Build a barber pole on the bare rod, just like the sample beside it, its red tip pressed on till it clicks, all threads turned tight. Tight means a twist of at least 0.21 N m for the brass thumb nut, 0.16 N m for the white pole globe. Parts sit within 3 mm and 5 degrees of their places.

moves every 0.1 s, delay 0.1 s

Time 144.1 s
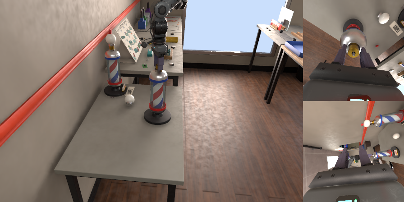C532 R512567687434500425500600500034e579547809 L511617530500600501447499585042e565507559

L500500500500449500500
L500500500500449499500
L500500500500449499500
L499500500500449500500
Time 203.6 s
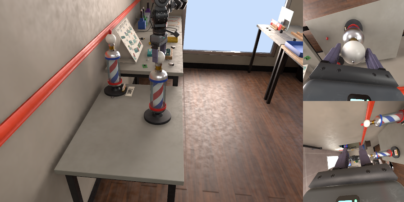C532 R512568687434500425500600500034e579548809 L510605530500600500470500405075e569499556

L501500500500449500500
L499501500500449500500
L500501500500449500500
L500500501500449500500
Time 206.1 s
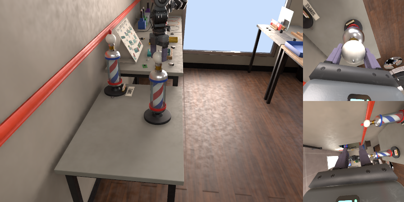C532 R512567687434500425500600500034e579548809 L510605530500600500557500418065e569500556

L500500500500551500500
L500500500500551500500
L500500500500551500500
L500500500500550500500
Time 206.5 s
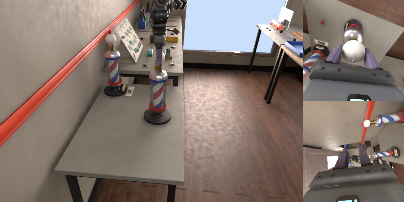C532 R512567687434500425500600500034e579548809 L510605530500600500483500401065e569499556

L500500500500550500500
L500500500500551500500
L500500500500551500500
L500500500500551500500
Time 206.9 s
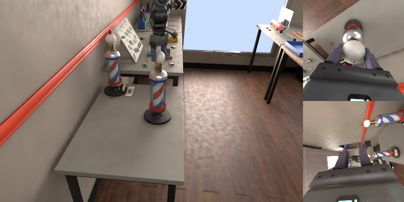C532 R512567687434500425500600500034e579548809 L510605530500600500419499442065e569498556

L500500500500551500500
L500500500500551500500
L501500500500550500500
L501500500500551500500
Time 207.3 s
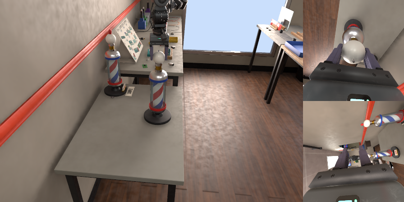C532 R512567687434500425500600500034e579548809 L510605530499600500401499516065e569498556

L500500500500551499500
L500500500500551500500
L501500500500551500500
L501500500500551500500
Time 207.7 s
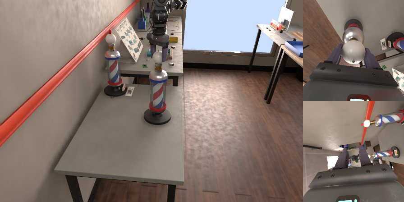C532 R512567687434500425500600500034e579548809 L510605530500600500441500581065e568497556

L501500500500551500500
L500500500500552500500e497496500
L500500500500552500500
L500500500500552500508
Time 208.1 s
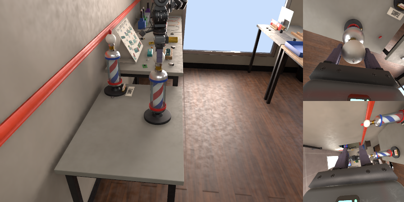C532 R512567687434500425500600500034e579548809 L510605530500600500513500599066e567496556

L501500500500553500500
L500500500500554500500
L500500500500549500508
L500500501500531500500
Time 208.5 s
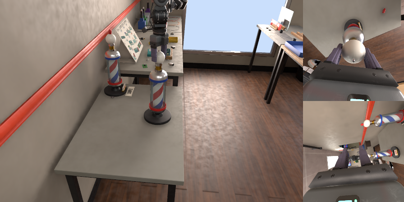C532 R512567687434500425500600500034e579548809 L511605530500600500579500562066e567495556

L499501501500512500500
L500501501
hold
hold
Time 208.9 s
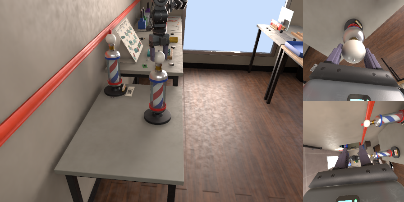C532 R512567687434500425500600500034e579548809 L510605530500600500589500546065e567495556

hold
L500501501500501500521
hold
hold
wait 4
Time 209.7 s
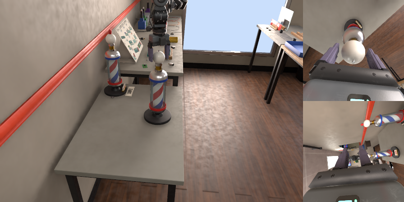C532 R512568687434500425500600500034e579548809 L510606530500600500589500546086e567496556

hold
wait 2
L500494500
L500487500
L499478500
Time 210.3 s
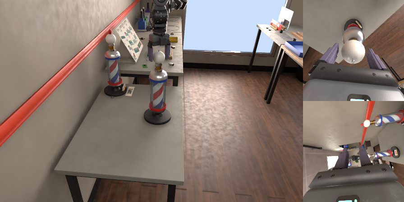C532 R512567687434500425500600500034e579548809 L511604530500600500589500546086e568494555

L497470501500499500460
L487467504
L478468508
L468472515
